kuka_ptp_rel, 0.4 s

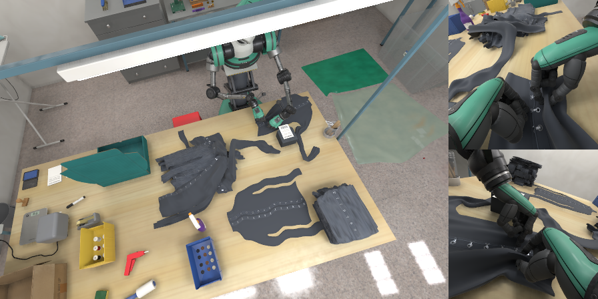R joints 42 19 -51 104 7 -65 66, 550 49 21, 15 38 -91, 99 -2 16, 0, tips 16 40 122, 16 57 124, 6 45 63, -10 43 56, -22 42 51. L joints 63 14 -31 54 73 -84 -38, 596 72 15, -35 -17 -92, -47 88 2, 0, tips 21 -44 80, 17 -50 125, 6 -43 75, -10 -40 66, -22 -39 60. Torso joints 179. Base. Camera 1425 -381 1450, -44 3 -90, 24 97 -8

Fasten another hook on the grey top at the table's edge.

R: PTP_REL {A1 -2.99, A2 0.58, A3 -2.15, A4 2.58, A5 -12.30, A6 2.18, A7 6.52}
